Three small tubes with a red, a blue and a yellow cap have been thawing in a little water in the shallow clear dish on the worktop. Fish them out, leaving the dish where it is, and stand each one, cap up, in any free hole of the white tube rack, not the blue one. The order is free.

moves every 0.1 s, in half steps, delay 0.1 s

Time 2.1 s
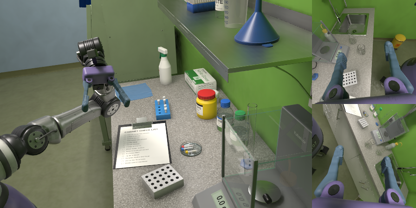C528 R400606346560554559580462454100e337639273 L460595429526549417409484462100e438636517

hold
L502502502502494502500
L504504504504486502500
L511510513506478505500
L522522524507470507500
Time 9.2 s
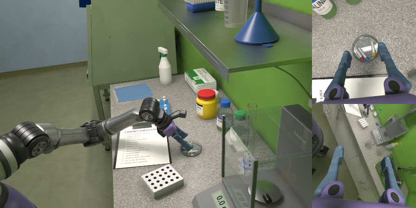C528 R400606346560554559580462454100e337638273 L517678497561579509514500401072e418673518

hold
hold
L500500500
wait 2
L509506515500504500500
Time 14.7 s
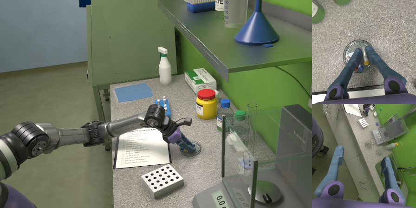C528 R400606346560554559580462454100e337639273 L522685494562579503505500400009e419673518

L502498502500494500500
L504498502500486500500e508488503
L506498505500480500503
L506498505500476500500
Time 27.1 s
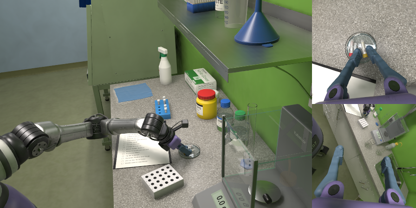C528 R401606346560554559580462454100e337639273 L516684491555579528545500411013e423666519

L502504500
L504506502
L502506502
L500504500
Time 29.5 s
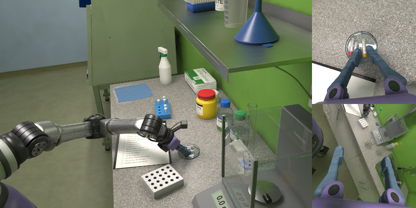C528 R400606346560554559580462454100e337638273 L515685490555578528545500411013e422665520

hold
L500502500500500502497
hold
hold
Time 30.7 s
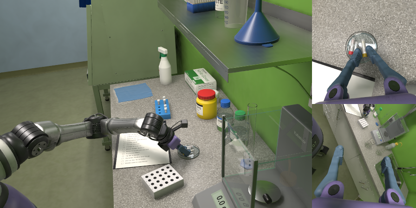C528 R400606346560554559580462454100e337638273 L515684490553580527548498413012e423665519

L495458489479476510500
L491458485477474512500
L490460479479474512500
L488462475479474510500e528452499
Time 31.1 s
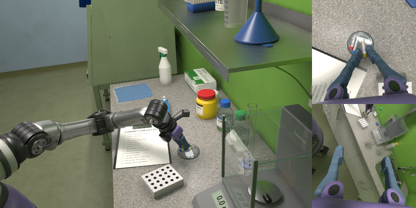C528 R400606346560554559580462454100e337638273 L514675488542588523564489424012e430660518

L485464470479474510500e520444506
L483466466477474512500e520446502
L483468464477474512500e518454498
L481470462477476510500e514458497
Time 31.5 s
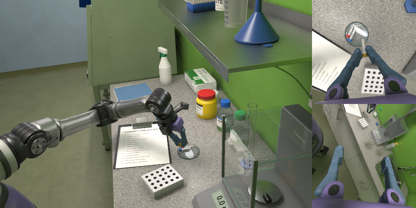C528 R400606346560554559580462454100e337638273 L510667481530594515579484441012e435649518

L480472458479476510500e510458499
L480476458479474512500e510454499
L480478456477474512500e506454501
L480482454477474512500
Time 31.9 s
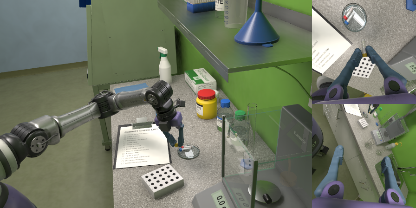C528 R400606346560554559580462454100e337638273 L506661472521598504590483460012e438639517

L480484454477474510500
L480488454477474510500
L480492454477474512500
L482496454477474512500
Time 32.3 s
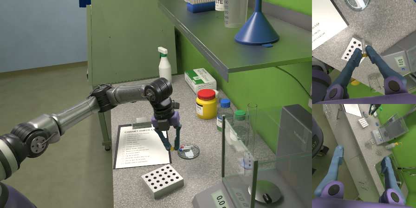C528 R400606346560554559580462454100e337638273 L501658461513599491597485482012e438631517

L482498456477476510500
L484502458477476510500
L486506460477474512500
L487510463477474512500
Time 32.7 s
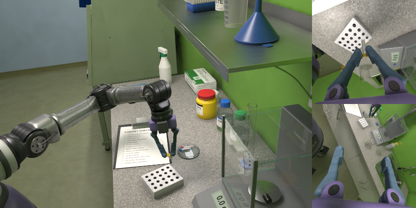C528 R400606346560554559580462454100e337639273 L498658452508597476600492503012e438630517

L489514465477474510500
L491520469479474510500
L492524475479476510500
L496522482481480508500
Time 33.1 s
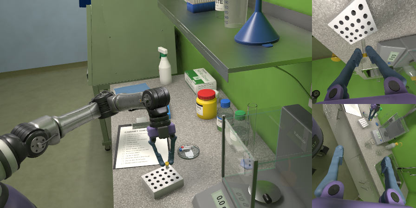C528 R400606346560554559580462454100e337639273 L495661445507592462597502524012e438639517

L497520488483482508500
L499516492489488505500
L498512496494492503500
L500506498
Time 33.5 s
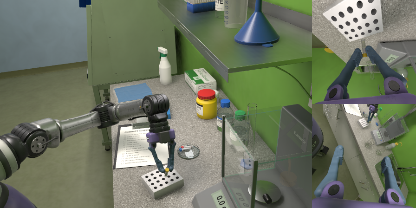C528 R401606346560554559580462454100e337639273 L495665442507588453594510534012e436650516

L500504498
L500500500500500500500
L500500500
hold
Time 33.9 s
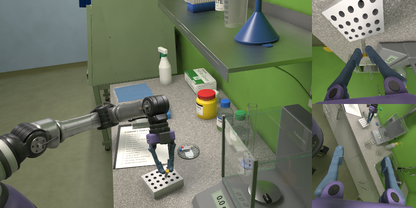C528 R400606346560554559580462454100e337639273 L495666442507588452593511535012e436652516

hold
hold
L500512502500500498500
L498522504500502496500
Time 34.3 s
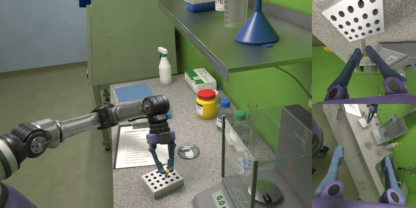C528 R400606346560554559580462454100e337639273 L495666442508588452593511535012e436652516

L498524504
L500518500500500498500
L500510498
L500506498
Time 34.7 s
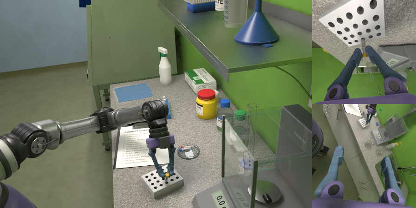C528 R400606346560554559580462454100e337639273 L494671442509587452593509534012e434656516

L500504496
L503504494
hold
L500502500496500500500
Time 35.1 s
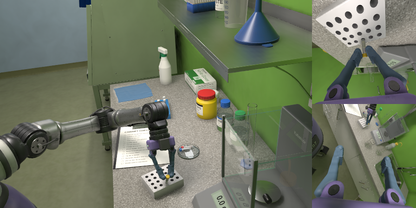C528 R400606346560554559580462454100e337639273 L495672441509587452593509535012e435656516

L498504504486500495500
L497506508477500492500
L497506510473500491500
L497508510473500491500
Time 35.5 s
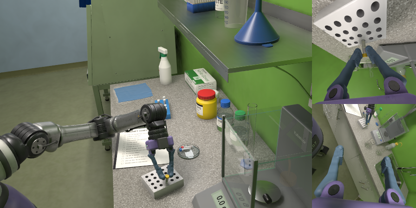C528 R400606346560554559580462454100e337639273 L494672442513580442594509533012e431665515

L497510508477500492500
L497512506480500494500
L500512504486500497500
L500512502492500497500
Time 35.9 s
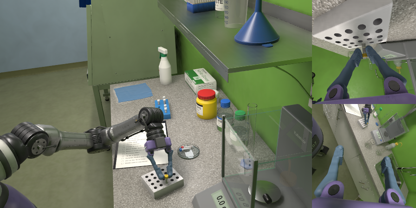C528 R400606346560554559580462454100e337639273 L494675444517568429594510532011e423678512

hold
L500502500
hold
hold
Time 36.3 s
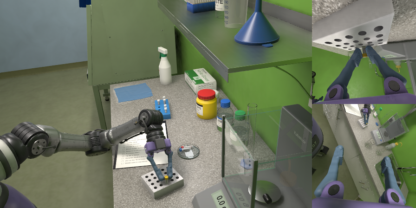C528 R400606346560554559580462454100e337639273 L494676444517567428594510532011e421680511

L500500500500500500511
hold
hold
hold
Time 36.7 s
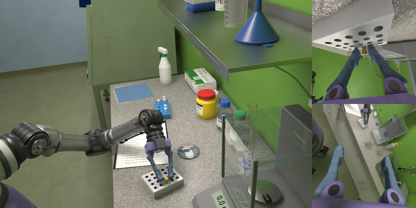C528 R400606346560554559580462454100e337639273 L494676444517567428594510532022e421680511

L500494500
L500482500
L500480500
hold
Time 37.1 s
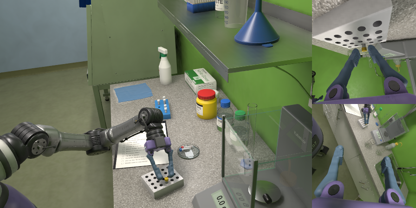C528 R400606346560554559580462454100e337639273 L494674444518567428594510532023e421679511

L500498500
hold
hold
hold
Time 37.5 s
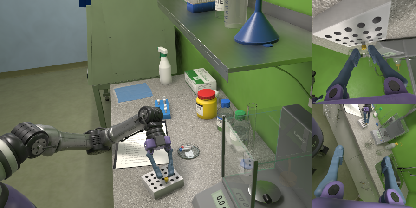C528 R400606346560554559580462454100e337639273 L494673444517567428594510532023e422679512

L500490504506506497540
L499478508513512493540
L503470512519518490540
L504466516523520486540
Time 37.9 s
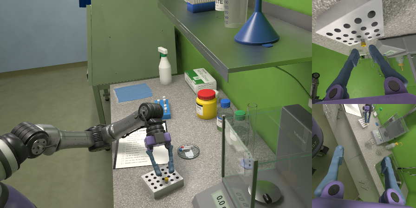C528 R400606346560554559580462454100e337639273 L494670445515571431596504526037e424676513

L506466521523522486523
L506472525523524486500
L510476527523524486500
L511478529523522486500
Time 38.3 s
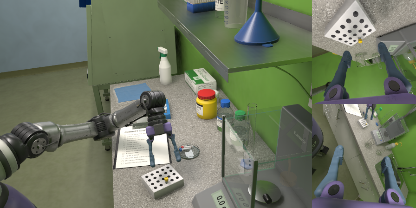C528 R400606346560554559580462454100e337639273 L495663450513581442599490508072e430664516

L513482531524522484500
L515484534524522484500
L515488538523522486500
L517492538523522486500
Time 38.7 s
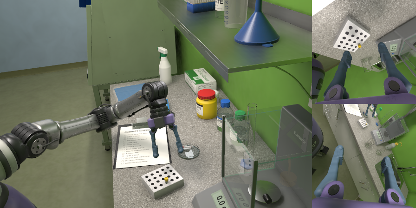C528 R400606346560554559580462454100e337639273 L498659457513589456597479489072e433655517

L517494538525522486500
L517498538525522486500
L518500540524522484500
L520502540524522484500
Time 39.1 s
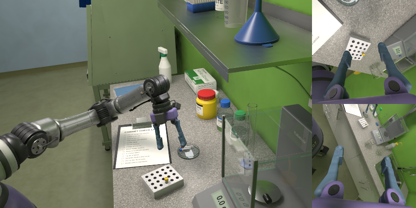C528 R400606346560554559580462454100e337639273 L502658466517594470591473468072e435649518

L518504540525522486500
L518506540525522486500
L519510538524522484500
L519512538524522484500
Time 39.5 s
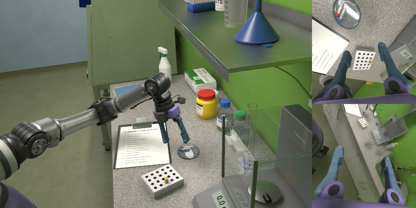C528 R400606346560554559580462454100e337639273 L506659475523596484580472448072e434648519

L517514536523522486500
L517516534523522486500
L517516532526522484500
L515518532525522486500
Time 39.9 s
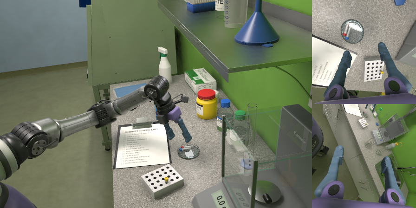C528 R400606346560554559580462454100e337639273 L510662483532595496567474430072e433651519

L514520527523522486500
L514522525524522484500
L512524523524522484500
L510524519523522486500
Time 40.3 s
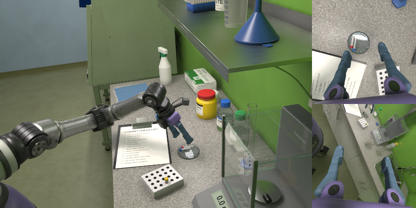C528 R400606346560554559580462454100e337639273 L513667489543590507551482416072e429656520

L507524515523522486500
L505526511523522486500
L505524507521520488500
L504518502517516490500
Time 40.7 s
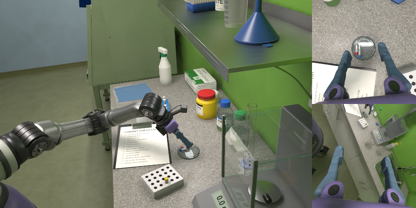C528 R400606346560554559580462454100e337639273 L514672492554583514534494406072e424661521

L500514500511510493500
L500508500507506495500
L500504500
L500502500502502500500
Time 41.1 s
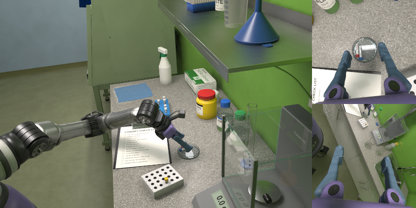C528 R400606346560554559580462454100e337639273 L515675492559579516527499404072e420664522

L500502500
hold
hold
hold
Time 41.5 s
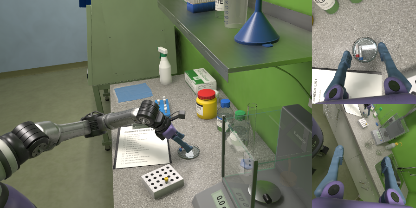C528 R400606346560554559580462454100e337639273 L515675492559579516527500404072e420664522

hold
L502514524500508500500
L502526548500516500500
L501528552500516500500
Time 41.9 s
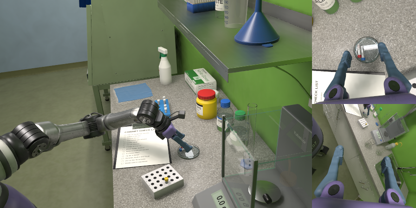C528 R400606346560554559580462454100e337639273 L515677495559579514523500403072e418666522

L502524542500514498500
L502522522
L499520508500502500500
L500518500
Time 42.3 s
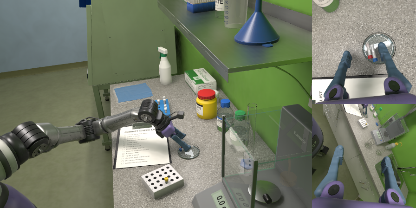C528 R400606346560554559580462454100e337639273 L515683503561579509514500401072e412671522

L500512500e496496504
L504506504
L507502511
L511502513
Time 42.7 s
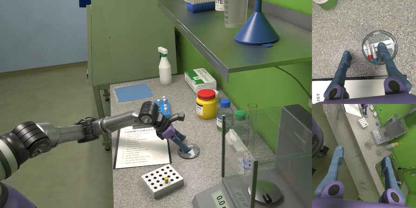C528 R400606346560554559580462454100e337638273 L516685503561579508514500401072e411671522

L511502513
L509502513
L509500511
L507496507
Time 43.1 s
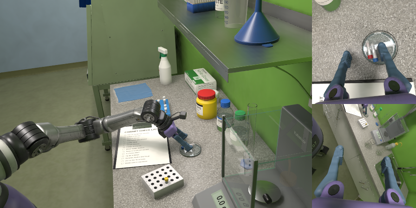C528 R400606346560554559580462454100e337639273 L518685506561579508514499401072e412670522

L504490502
L500482500
L499476494
L495476467
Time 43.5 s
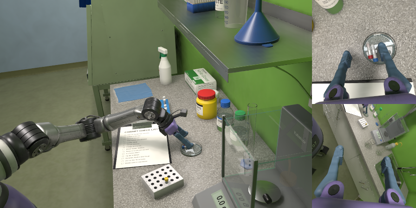C528 R400606346560554559580462454100e337639273 L518682507561579509515500401072e413669522

L491478445
L493486449
L497494468
L497500486
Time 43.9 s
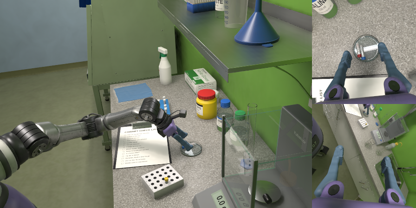C528 R400606346560554559580462454100e337638273 L517678497561579509515500401072e416667522

L499498494
hold
L500500498
hold
